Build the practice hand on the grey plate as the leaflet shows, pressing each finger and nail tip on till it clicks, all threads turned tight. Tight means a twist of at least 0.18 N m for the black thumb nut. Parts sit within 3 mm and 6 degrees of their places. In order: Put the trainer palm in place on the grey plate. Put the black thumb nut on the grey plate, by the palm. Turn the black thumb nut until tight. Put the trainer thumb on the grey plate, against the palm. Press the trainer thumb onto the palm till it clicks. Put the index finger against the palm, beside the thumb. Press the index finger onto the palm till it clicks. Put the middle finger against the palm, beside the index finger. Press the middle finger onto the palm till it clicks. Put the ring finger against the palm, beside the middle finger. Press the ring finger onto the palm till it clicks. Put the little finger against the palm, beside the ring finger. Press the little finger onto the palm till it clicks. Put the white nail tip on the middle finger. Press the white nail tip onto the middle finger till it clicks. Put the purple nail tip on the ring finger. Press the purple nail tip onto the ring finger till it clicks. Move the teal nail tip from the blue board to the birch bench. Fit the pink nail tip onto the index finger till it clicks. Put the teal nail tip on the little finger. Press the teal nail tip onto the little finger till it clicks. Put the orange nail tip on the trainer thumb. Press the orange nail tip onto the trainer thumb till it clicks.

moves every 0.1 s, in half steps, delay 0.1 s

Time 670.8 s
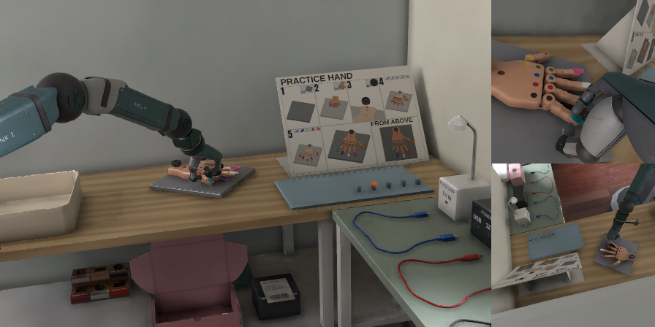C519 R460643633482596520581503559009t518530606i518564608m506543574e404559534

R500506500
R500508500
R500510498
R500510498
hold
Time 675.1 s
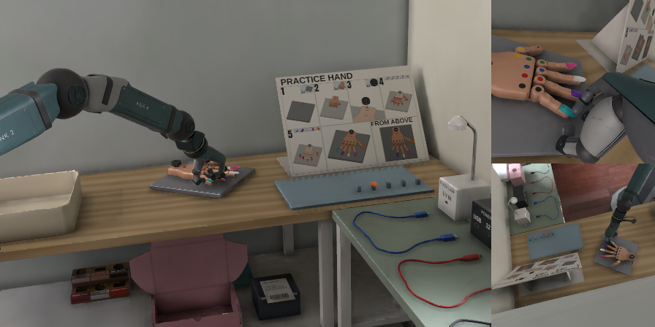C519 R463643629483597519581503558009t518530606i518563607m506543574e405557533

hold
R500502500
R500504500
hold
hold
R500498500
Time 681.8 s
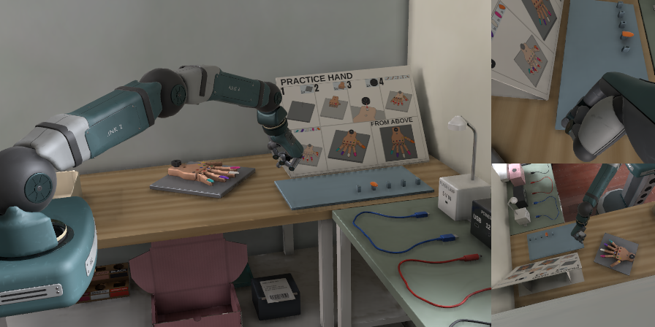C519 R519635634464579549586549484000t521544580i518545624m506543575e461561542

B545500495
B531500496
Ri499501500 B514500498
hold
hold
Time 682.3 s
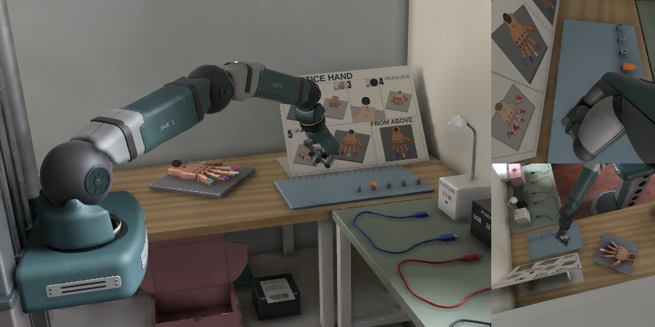C519 R537635636465579550586549483000t521544580i517546624m506543575e475561543

hold
Ri500502501
R500500500
hold
hold
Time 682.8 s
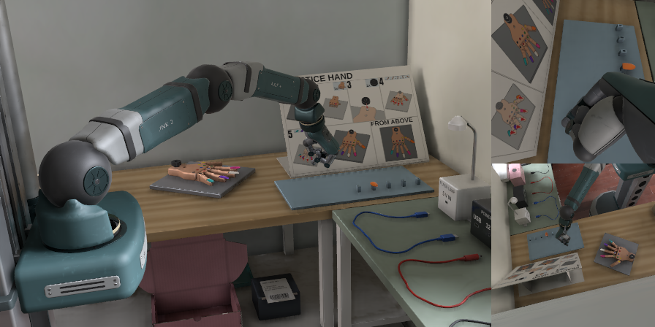C519 R536635636465579550586549483000t521544580i518547624m506543575e475561543

R488496499500492496500
R474492498501484492500
R460486499501476488500
R450486498501468484500
R438482497500460480500
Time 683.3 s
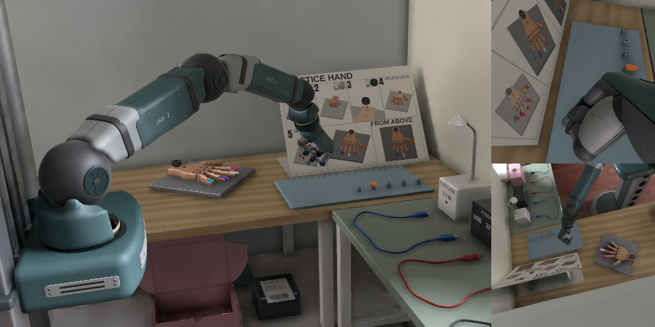C519 R530633636464581546590543495000t521544580i518547624m506543575e471550542

R425480496502454476500
R417478497502452474500
R417478497502452474500
R416478499500452472500
R416478499502452472500
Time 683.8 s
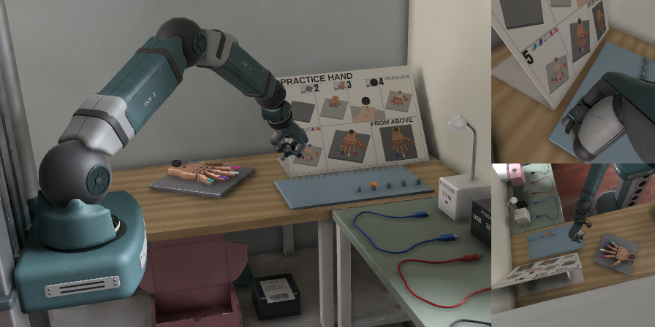C519 R512628634467589533592522533000t521544580i518547624m506543575e461533539

R416480503502452472500
R416480507500454472500
R423484517498454472500
R428488528497454470500
R435496540495452470500
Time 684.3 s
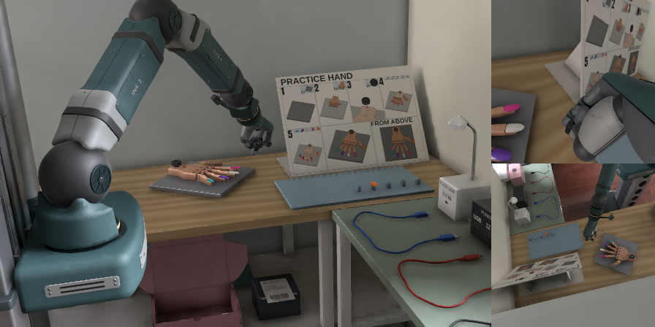C519 R492624635480596521573500568000t521544580i518547624m506543575e451525537

R440496549493454470500
R442498551493454470500
R442498551495454470500
R442498551495454470500
R442500549495456468500
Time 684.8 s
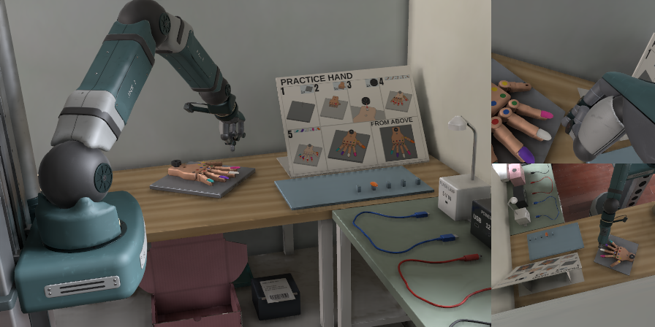C519 R479623647500599512538489592000t521544580i518547624m506543575e445529543

R442500549497456468500
R440500549499456468500
R440500549499456468500
R442500547497456466500
R442502547499456466500
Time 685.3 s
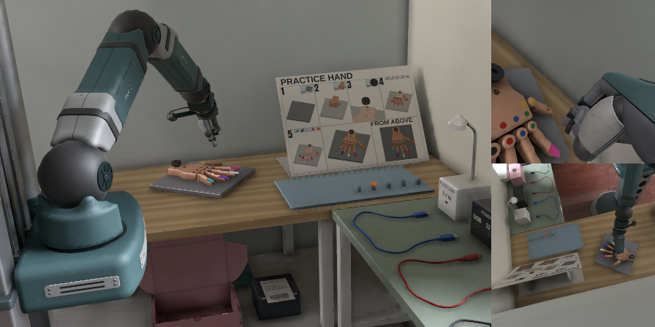C519 R465623660524596514496487599000t521544580i518547624m506543575e439534549

R438506550501456466500
R429524560501458468500
R422542569500462472500
R426556569500470482500
R439554558501480488500
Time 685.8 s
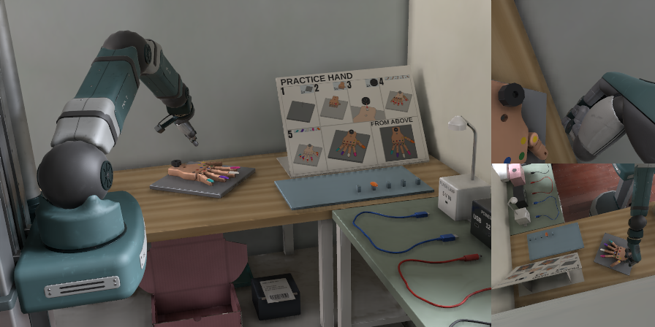C519 R449629675543587525458495591000t521544580i518547624m506543575e432550558

R455542540501488494500
R466530529502492496500
R481516516
hold
hold
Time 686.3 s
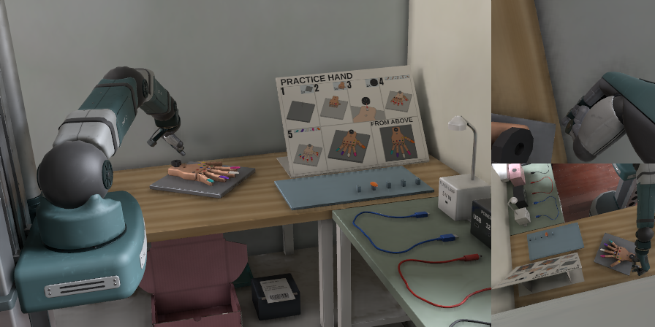C519 R440637684544585529450497586000t521544580i518548624m506543575e429562562

hold
hold
R498510504
R499520508
R497530508500500500500
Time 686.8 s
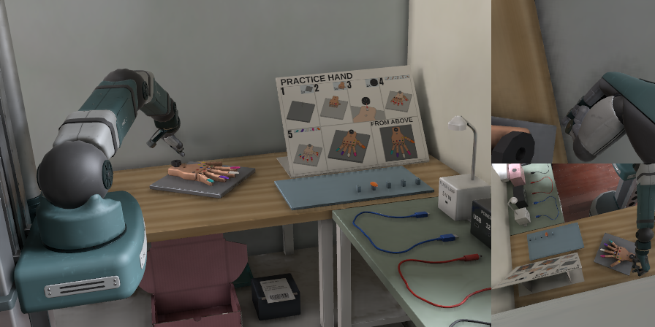C519 R440639684544585529450496586000t521544580i518548624m506543575e429565562

R498530504
R498528500
R502522498
R502514498
R504506498
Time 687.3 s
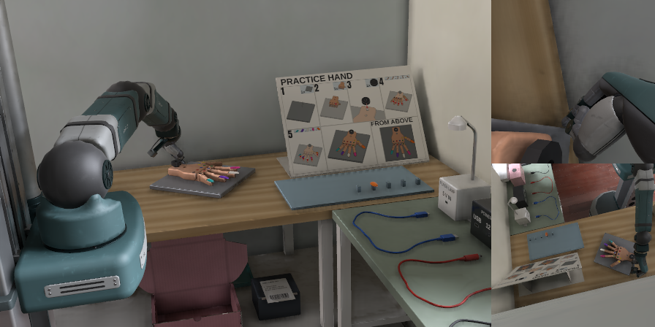C519 R440645685544585529450496586000t521544580i518548624m506543575e429570563

hold
hold
hold
R512500501500504502500
R522500502502506502500i499500500
R530500501504508504500
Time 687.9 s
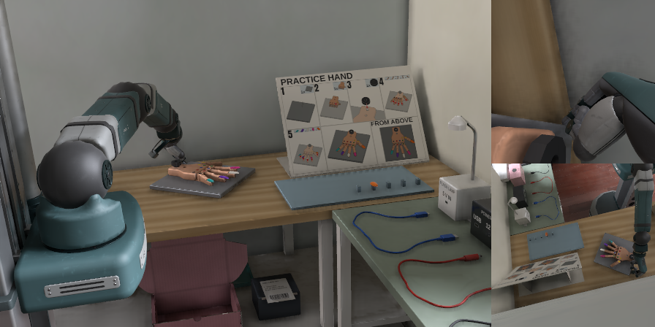C519 R441646685544585529451495587000t521544580i517550625m506543575e429571563

R536500503504508504500
R547500504504510504500
R552500503504510504500
R556502501506510503500
R554502501506512505500
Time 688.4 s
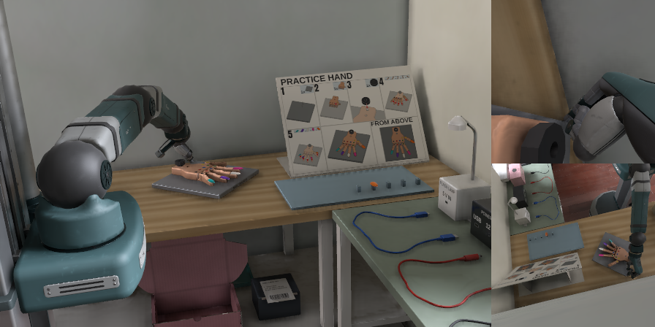C519 R449645686543585530458490590000t521544580i516555626m506543575e433573563

R556502501505514508500i502489497
R558502499505516510500i502488496
R560502497505516510500i502487496
R558502495505516510500i502487495
R558502493503516512500i502486495
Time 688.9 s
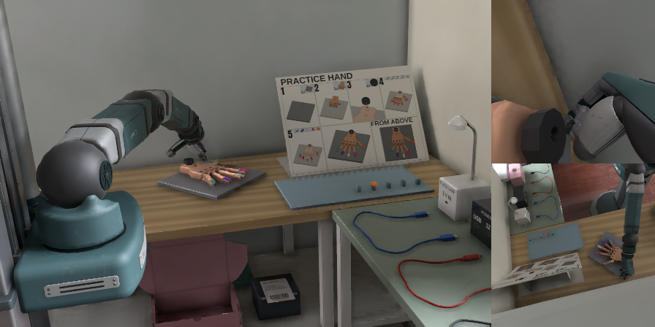C519 R459645687539587529470483594000t521544580i517554626m506543575e437576562

R557502491503516512500i502485495
R553502489503514508500i502484494
R553502487503512506500
R547504488500510504500i500485495
R545504486500508502500
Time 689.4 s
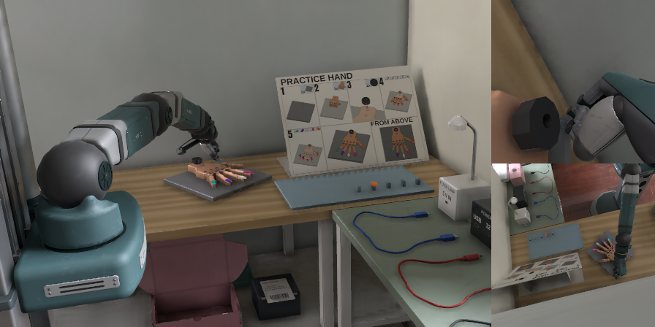C519 R468645686536589527481479596000t521544580i518553626m506543575e441577562

R541504486500506502500i501484494
R535502487500506502500i503485494
R525502488i503485494
hold
hold
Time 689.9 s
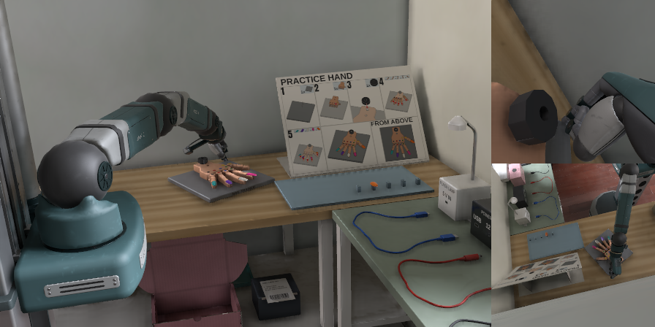C519 R474645685535590526485478596000t521544580i517548625m506543575e443577561

hold
Ri502488495
R507502493
R502500500
R495496506i496489495
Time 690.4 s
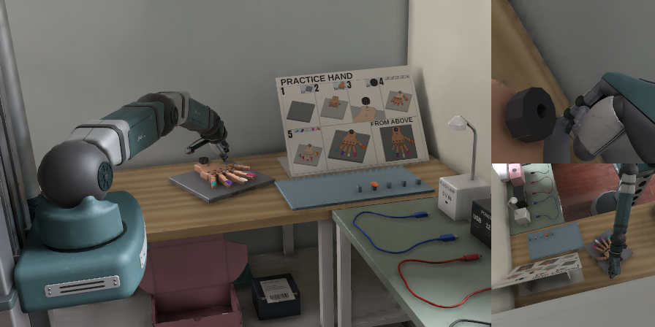C519 R475645685536590526485478596000t521544580i525545624m506543575e444578561

R496486502i496489495
R499472494500500500500t500501500
R501452490
R499436486500502502500i500499500
R497434464503506506500i499503501
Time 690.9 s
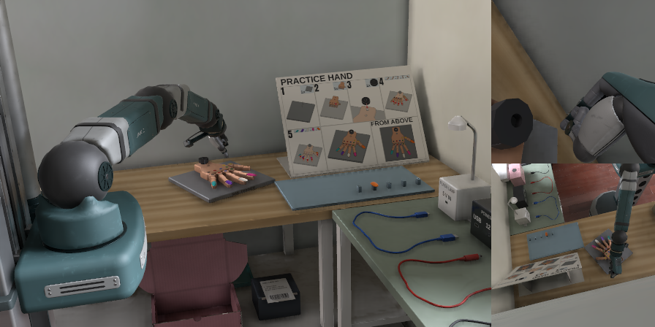C519 R474637684535590526485478596000t521543581i518541622m506543575e443569560

R500440434505510510500i499504501
R504458403507514511500
R504476385507516513500i500502501
R503490373507518515500
R503492371507518515500
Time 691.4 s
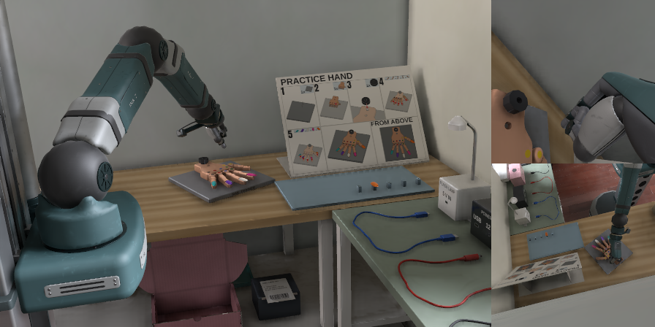C519 R474627661529591529499470595000t521544581i518545623m506543575e443535548

R503496371509518515500i499502501
R501502371512518517500i499502501
R497510372512520517500
R495516372514520519500i500502501
R493520376516520517500
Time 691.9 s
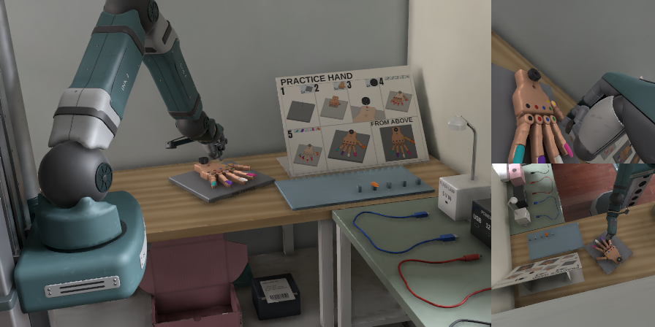C519 R472628628521591536520460590000t521544580i517547624m506543575e443519534

R494524380516518517500
R497534400511516513500
R499544424507512509500
R504548453
R506542473502504500500
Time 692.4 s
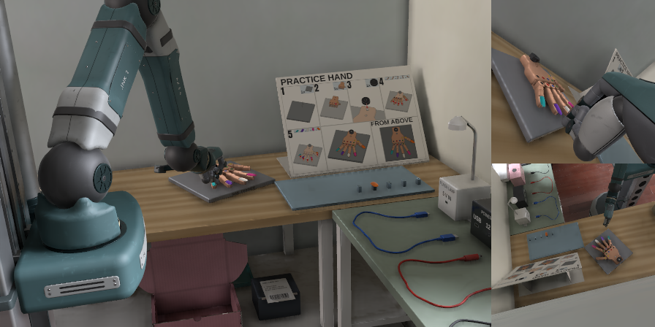C519 R471636606517589542534455582000t521544580i518547624m506543575e446518533

R505528488
hold
hold
R500500500
hold
R498512504
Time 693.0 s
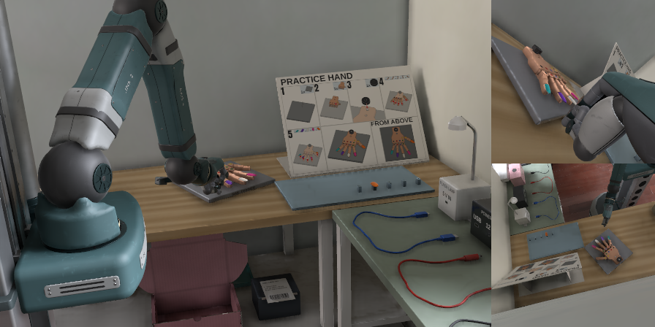C519 R472640604518589542534454582000t521544580i518547624m506543575e447521535

R495524506500498500500
R493530509
R493526511500498500500
R493520511
R493512509500498500500
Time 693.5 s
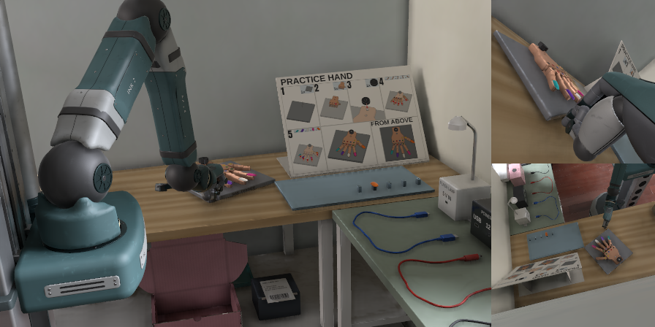C519 R471645606517589542533454583000t521544580i518547624m506543575e448526540

R487504511500496498500
R479500516500494498500
R475500516498492496500
R470500519497490494500
R466500521497490494500i499503501
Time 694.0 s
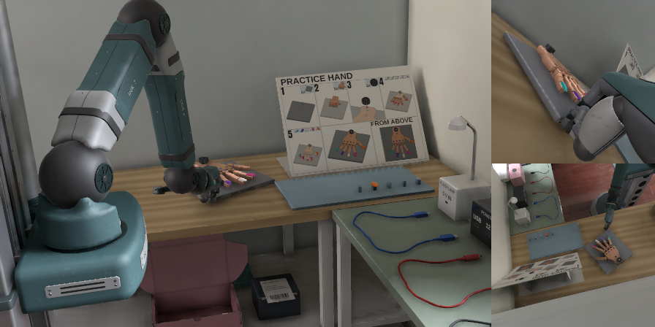C519 R467646609517589542529455585000t521544580i518543623m506543575e446527541

R464498523499488494500
R464498525499488492500
R462498525499488492500i499507502
R464498527499488492500i499508503
R466498529499488492500i498510504
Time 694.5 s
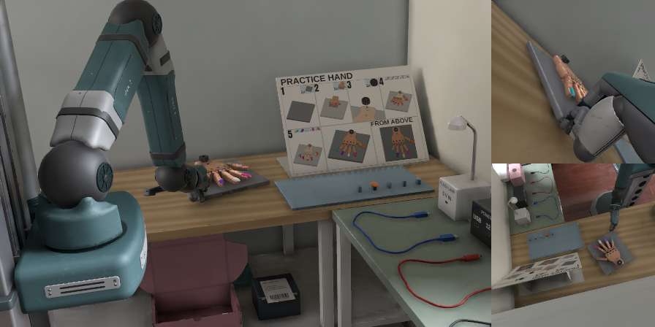C519 R459647612518589542517455588000t521543581i518541622m506543575e441527543

R469498531499488492500i498510504
R468498529499488494500
R470498529499490494500i497516506
R474498528499490494500i497516506
R478498528500492496500i497518506
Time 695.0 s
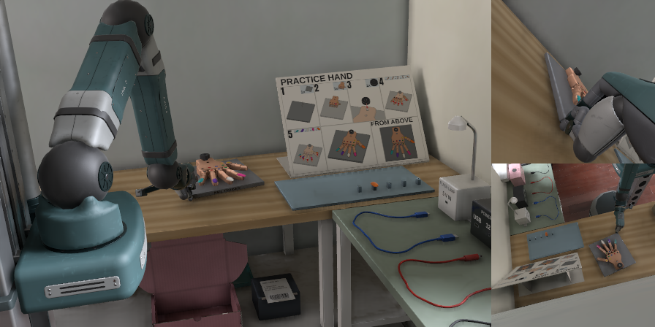C519 R451647617519589542506456590000t521543581i519538621m506543575e437528544

R482498526502494498500i497520507
R488498521502496498500i496521507
Ri496522507
Ri496524507
Ri496526507
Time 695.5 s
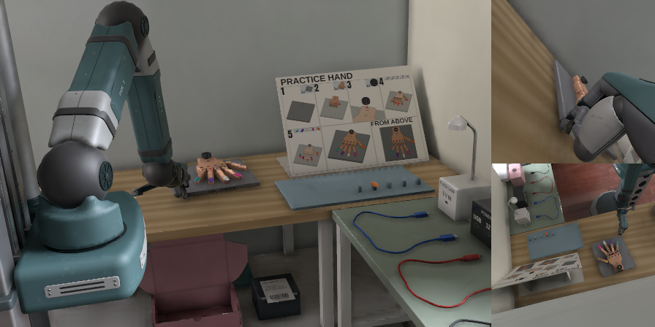C519 R448646620520588542501457590000t521544581i519540621m506543575e436528545

Ri496527507
R499498514i496527506
R496498520502498500500i496527506
R488498527
R485498531502496500500i496525505
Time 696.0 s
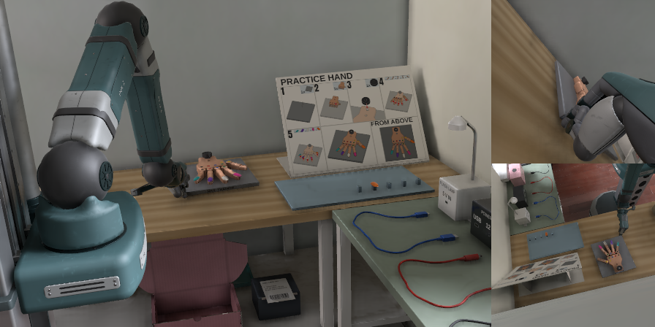C519 R447647621520588543500457590000t521544580i518546624m506543575e435528545

R483498534502496500500i496525504
R481498534502496500500
R484498529502496500500i496526505
R490496525i496525504
R496496518
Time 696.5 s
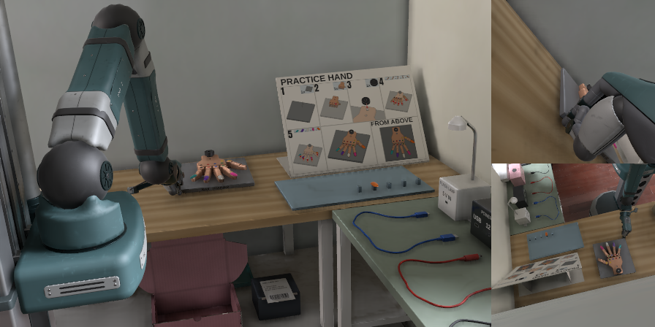C519 R443647626518588543497456590000t521544580i517548624m506543575e433530546

Ri497523504
Ri497522503
hold
Ri497520503
Ri497519503
Ri497518503
R504496500
R505496488i497518503
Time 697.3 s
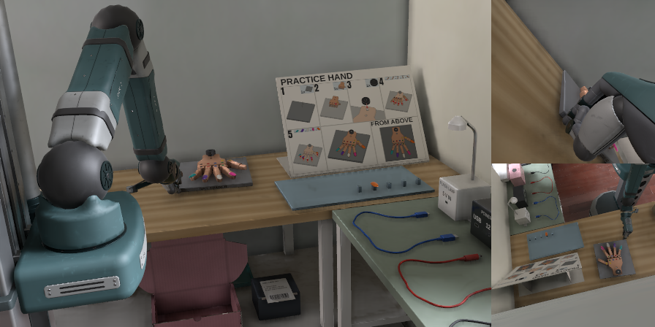C519 R442646626518588544497456590000t521544580i516552626m506543575e433529546

R508490479500502498500i497518502
R508480475
R508464475i499508501
R506452475i501495499
R504442478500500498500i502488498
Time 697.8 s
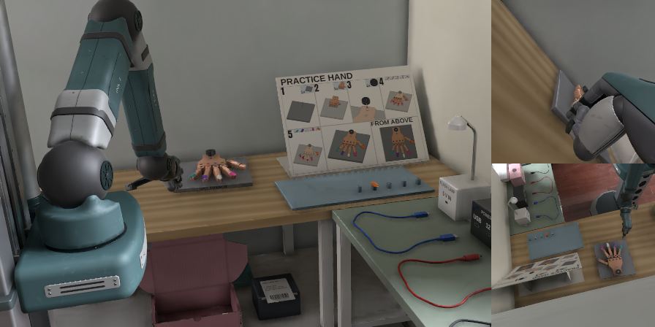C519 R444640621519588544498456590000t521544580i515565628m506543575e433523541

R504440482i502487498
R503456488i501491498
Ri501493498
R500498500500500500500
hold
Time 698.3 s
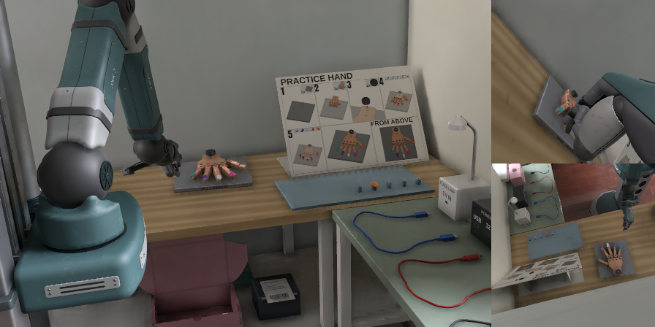C519 R444631618520588543497456590000t521544580i517549625m506543575e432516534

hold
R499498516500500502500i500499500
R499500536
R499500562502500504500
R499498580503500506500
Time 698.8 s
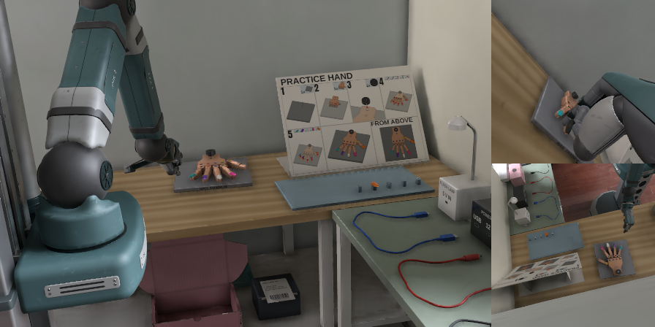C519 R444631625519588544498456590000t521544580i517548625m506543575e432518537

R499498598503500506500
R500496612503500506500
R498496621505500506500
R499498623505500508500
R499500623505500506500
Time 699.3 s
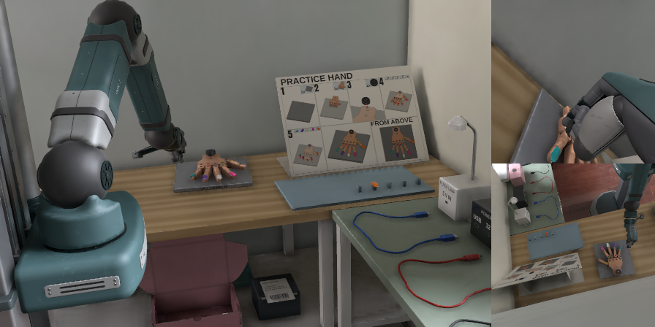C519 R444631653514588546501454589000t521544580i517548625m506543575e432530547

R501504622503500506500
R504510618
R506516614
R504526594
R504536570
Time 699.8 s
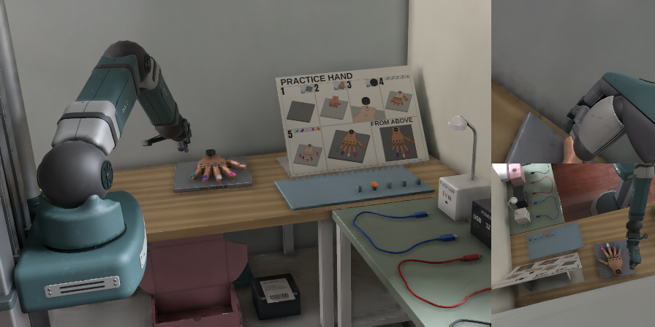C519 R444634682512588546502454589000t521544580i517548625m506543575e433553559

R502536542
R502532520
R501520508
R500508502
R500500500502500500500
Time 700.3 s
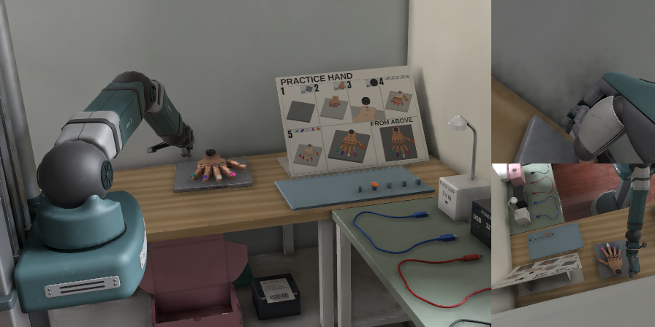C519 R445641688512588546502453588000t521544580i517548625m506543575e433565562

hold
R500500500
R500510500
R500520500
R500524500
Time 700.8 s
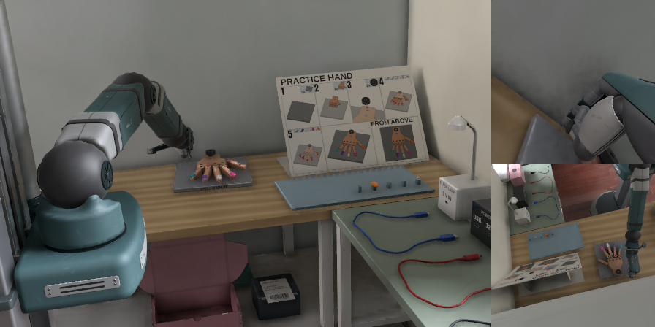C519 R445643688512588547502453588000t521544580i517548625m506543575e433566562

R502522498
R502514496
R501506494
R501504492
R505502490
